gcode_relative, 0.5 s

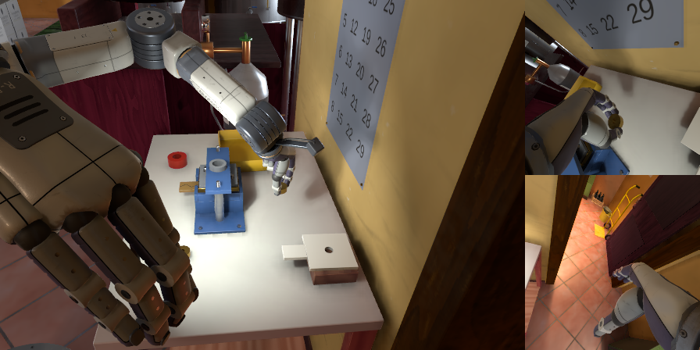R 624 -35 399, 0 0 -100, 100 0 0, 96, tips 15 -12 123, 21 106 124, 4 106 125, -13 107 122, -28 104 102. L 573 504 101, -1 -1 -100, 0 -100 1, 23, tips 15 -27 124, 23 -65 125, 6 -66 125, -10 -43 56, -22 -42 51. Base. Camera 785 -161 598, -30 77 -56, 92 38 3

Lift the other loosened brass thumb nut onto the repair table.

T2 G91 G1 X55.9 Y30.1 Z-63.3 A0.1 B0.2 C-21.9 S7.7
